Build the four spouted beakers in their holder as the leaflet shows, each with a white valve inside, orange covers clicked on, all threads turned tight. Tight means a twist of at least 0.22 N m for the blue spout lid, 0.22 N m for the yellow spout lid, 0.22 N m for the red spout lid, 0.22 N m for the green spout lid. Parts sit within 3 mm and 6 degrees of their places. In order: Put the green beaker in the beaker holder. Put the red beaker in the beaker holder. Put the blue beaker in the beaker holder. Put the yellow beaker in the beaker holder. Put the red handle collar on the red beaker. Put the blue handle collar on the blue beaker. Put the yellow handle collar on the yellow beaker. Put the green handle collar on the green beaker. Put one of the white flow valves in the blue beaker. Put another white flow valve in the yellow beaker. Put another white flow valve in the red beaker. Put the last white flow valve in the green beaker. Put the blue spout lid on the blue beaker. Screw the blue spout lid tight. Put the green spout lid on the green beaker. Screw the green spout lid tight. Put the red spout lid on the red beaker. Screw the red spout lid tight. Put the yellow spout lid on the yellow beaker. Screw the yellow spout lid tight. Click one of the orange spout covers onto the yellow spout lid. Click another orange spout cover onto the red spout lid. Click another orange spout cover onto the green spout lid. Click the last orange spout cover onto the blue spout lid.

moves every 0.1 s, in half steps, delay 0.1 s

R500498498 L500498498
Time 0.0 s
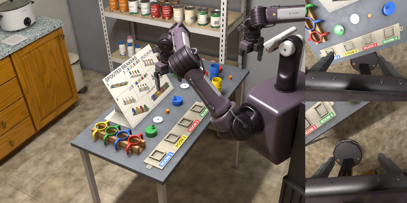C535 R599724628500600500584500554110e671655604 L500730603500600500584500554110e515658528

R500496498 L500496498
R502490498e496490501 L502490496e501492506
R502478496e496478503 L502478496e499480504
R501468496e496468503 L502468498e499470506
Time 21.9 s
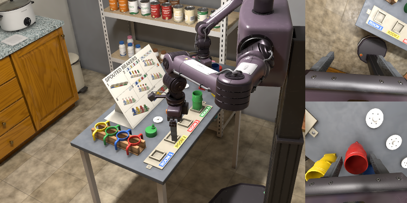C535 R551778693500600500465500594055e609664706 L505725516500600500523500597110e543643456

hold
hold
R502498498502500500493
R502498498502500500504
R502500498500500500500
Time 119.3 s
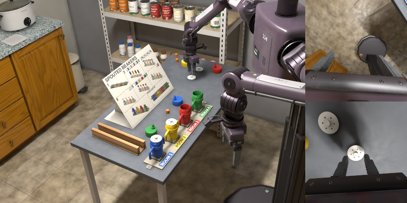C535 R536790722500600500541500409040e581666694 L549725481500600500488500599110e606643437

R504522499
hold
hold
R502496498500502500467
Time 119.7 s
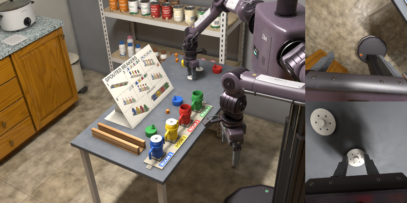C535 R536794722500600500541500409040e579668693 L549725481500600500488500599110e606644437

hold
hold
hold
hold
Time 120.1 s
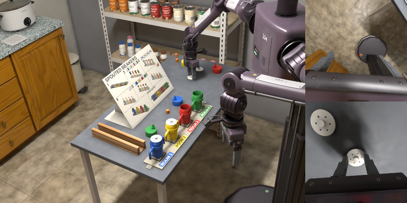C535 R536794722500600500540499408040e579668693 L549725481500600500488500599110e606643437

hold
R502498498
hold
hold
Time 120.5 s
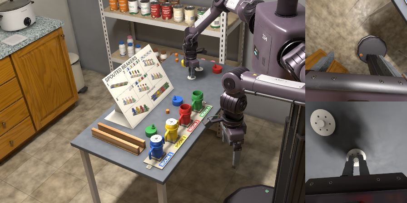C535 R536794722500600500540499408012e579668693 L549725481500600500488500599110e606643437

hold
R502478498
R501454492502498502500
R498434469502494502500
R493424441500488500500
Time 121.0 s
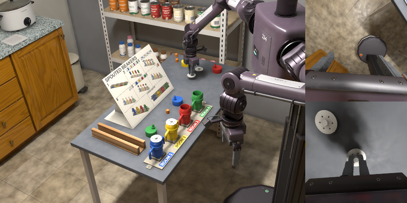C535 R536786719500600500542501409012e586663695 L549725481500600500488500599110e606644437

R487432414498482498500
R485448395498478498500
R482460387500476500500
R482468387500476500500
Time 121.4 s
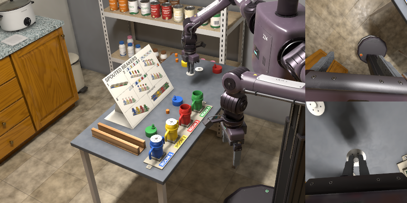C535 R532774698500600500556500417012e592660697 L549725481500600500488500599110e606643437

R482470385500474500500
R484470385500472500500
R484472385498470500500
R484472385498470500500
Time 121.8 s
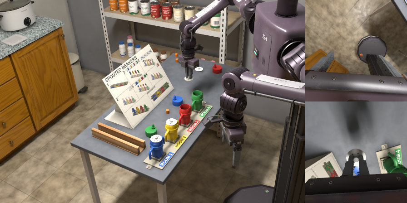C535 R528767673500600500572500431012e588661696 L549725481500600500488500599110e606643437

R482470385500472500500
R482470385500472500500e432510483
R484472385500472500500e422504476
R482472387500472500500
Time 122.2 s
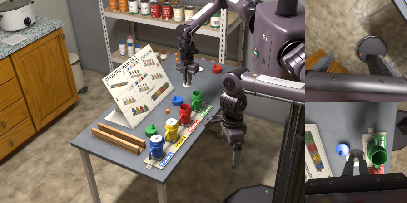C535 R524761647500600500585501448012e574663692 L549725481500600500488500599110e606644437

R484474387500474500500
R484476385498476500500
R484484387498478500500
R485496395500480500500
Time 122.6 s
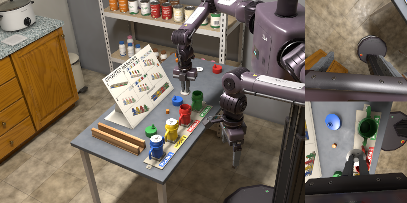C535 R520757622500600500594500465012e556664682 L549725481500600500488500599110e606644437

R489514426500486500500
R495526459500492500500
R502518486
hold
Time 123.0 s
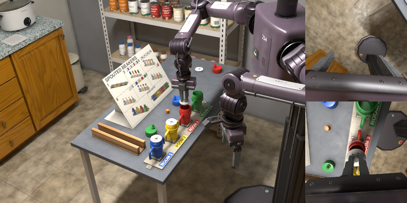C535 R518760611500600501596500472012e547667674 L549725480500600500488500599110e606644437

R504500502
R502500502
hold
hold
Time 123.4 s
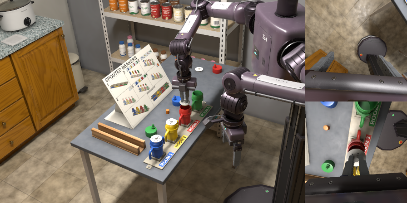C535 R518760611500600500596500472012e547667674 L549725481500600500488500599110e606644437

R500498502
R501498504
hold
hold
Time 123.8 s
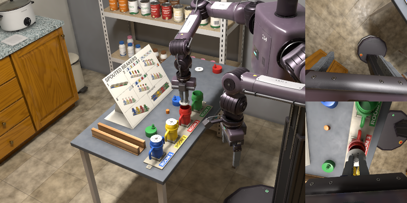C535 R518760611500600500596500472012e547667674 L549725481500600500488500599110e606644437

hold
hold
R504518502
R505536505
R504536502
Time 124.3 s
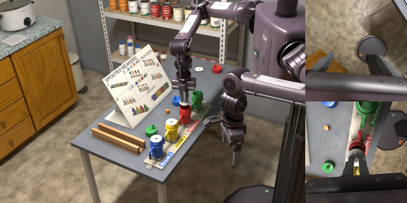C535 R518763612500600501596500472012e547669674 L549725481500600500488500599110e606644437

R502526502
R502514500
hold
hold
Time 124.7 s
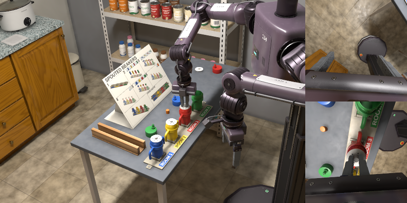C535 R518768612500600500596500472012e547670673 L549725481500600500488500599110e606644437

R504502501500500500515
hold
hold
hold
hold
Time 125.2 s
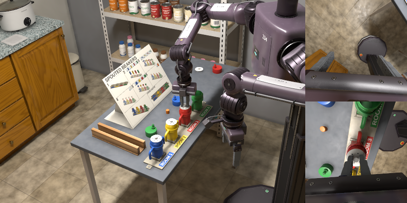C535 R518768612500600500596500472027e547670673 L549725481500600500488500599110e606644437

R502498502
hold
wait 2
R503478504500500500513
R506458515500504500500
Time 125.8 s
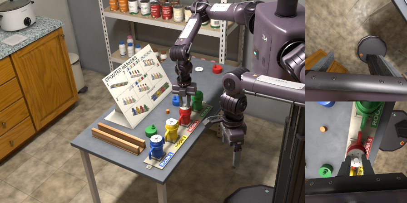C535 R518768612500600501596500472027e547670674 L549725481500600500488500599110e606644437

R514462552500522500500e537476539
R523480592498544500500e569480559
R528498612498558500500e587482565
R530510617500564500500
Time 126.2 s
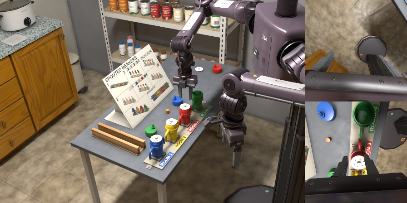C535 R521761622500600500590500456040e556666682 L549725480500600500488500599110e606644437

R528516610500566500500
R527516606500570500500
R525516604502574500500
R525516602502574500500
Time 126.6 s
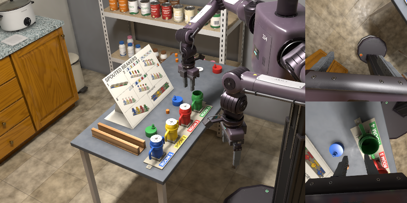C535 R527764647500600499557499418040e576663693 L549725481500600500488500599110e606644437

R526514600500576500500
R526514598500576500500
R526514600500576500500
R526514598500578500500
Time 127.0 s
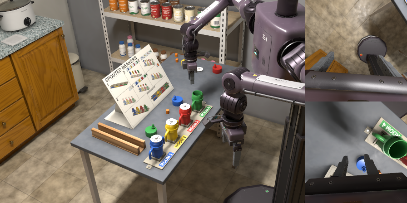C535 R533768672500600500494500400040e592660697 L549725481500600500488500599110e606644437

R524516598502578500500
R524516598502576500500
R526514598500576500500
R526514600500576500500e514504500 Le498498500
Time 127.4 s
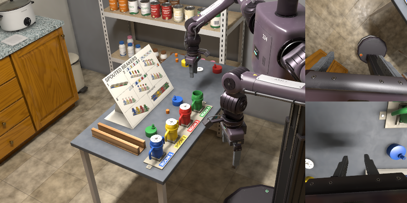C535 R537772692500600500445500416040e597658697 L549725481500600500488500599110e606643437

R527514602502574500500
R525514602502572502500
R529516604500572500500
R527516606500568500500
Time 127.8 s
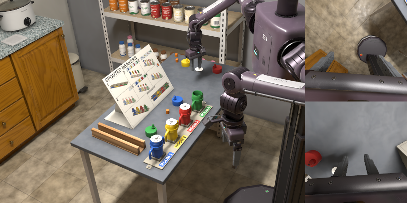C535 R543776718500600500406500466040e597659697 L549725481500600500488500599110e606644437

R525518606502562500500
R525522602502556500500
R521522577502542500500
R514520548502526500500
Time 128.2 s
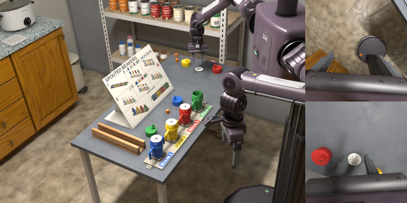C535 R549781740500600500401500511040e587663696 L549725481500600500488500599110e606644437

R507512521502512500500
hold
hold
R502498498500500500500
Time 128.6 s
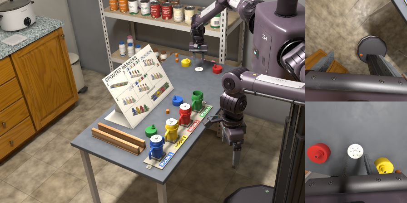C535 R550783745500600500402500519040e585665695 L549725481500600500488500599110e606644437

R502498500
hold
R502502498
R504522497
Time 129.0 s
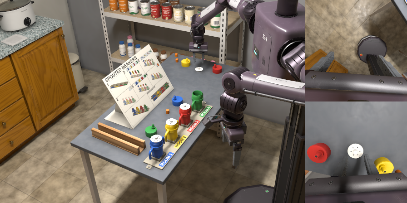C535 R550783745500600500402500519040e584665695 L549725481500600500488500599110e606644437

R506544497
R504548499
R502540498
R502522498
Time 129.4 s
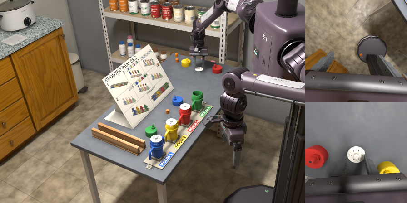C535 R550792745501600500402501519040e579672693 L549725481500600500488500599110e606644437

R502506498
hold
R502496498500500502467
hold
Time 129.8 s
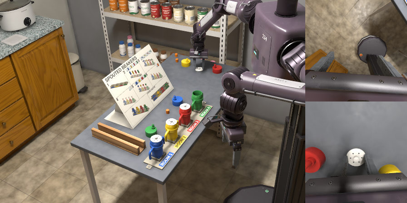C535 R550794745500600500402500519040e579672693 L549725481500600500488500599110e606644437

hold
hold
hold
hold
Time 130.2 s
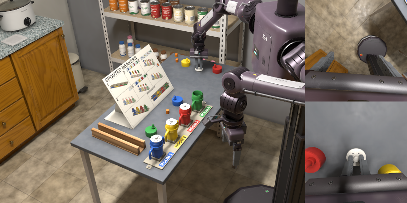C535 R550794745500600499402500519012e579672693 L549725481500600500488500599110e606644437

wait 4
R503498494
hold
hold
hold
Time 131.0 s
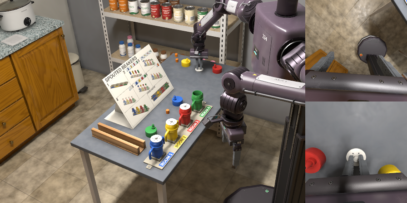C535 R550794744500600500402500519012e579672693 L549725481500600500488500599110e606644437

R502476496
R502454488
R498444455500506500500
R492444418500510500500
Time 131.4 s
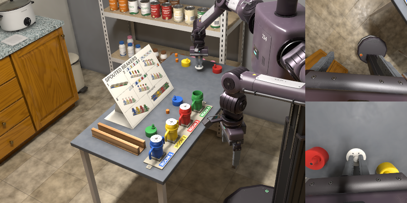C535 R550787740500600500402500521012e586665695 L549725481500600500488500599110e606644437

R489448396500512498500
R488458386500514498500
R486466383500516500500
R484468383498518500500
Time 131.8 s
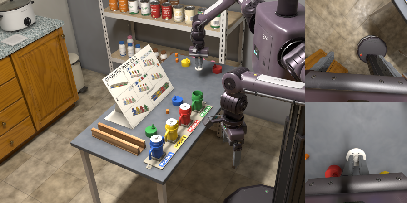C535 R547777716500600501405500531012e600658697 L549725481500600500488500599110e606643437

R484468383498518500500
R486470383498520500500
R487470381500520500500
R487468381500520500500
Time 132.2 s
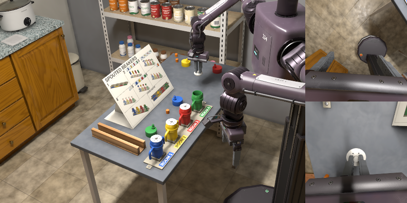C535 R543771691500600501411500545012e602657697 L549725481500600500488500599110e606643437

R486468383498518500500
R486470383498518500500
R486470383500518500500
R486470383500518500500
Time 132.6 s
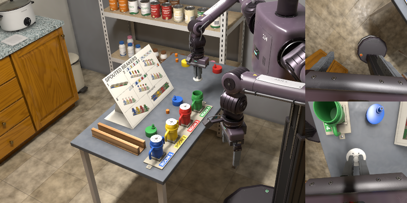C535 R540765668500600500417500556012e599658697 L549725481500600500488500599110e606643437

R486472387498516500500
R487478394498514500500
R492490418500510500500
R497502447500506500500
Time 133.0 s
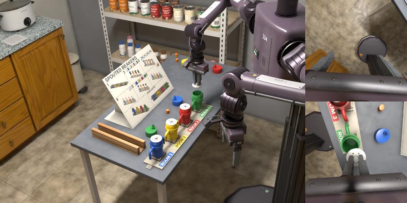C535 R537759643500600500424500565012e581663695 L549725481500600500488500599110e606643437

R499506474e467504490
hold
hold
hold
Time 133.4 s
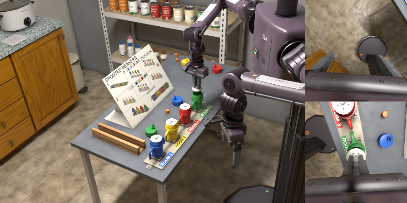C535 R536760639500600500425500566012e578663693 L549725481500600500488500599110e606644437

hold
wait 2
R502500502
hold
hold
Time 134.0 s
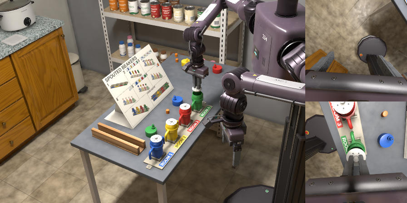C535 R536760640500600500425500566012e578663694 L549725481500600500488500599110e606644437

hold
hold
R502518500
R502534500
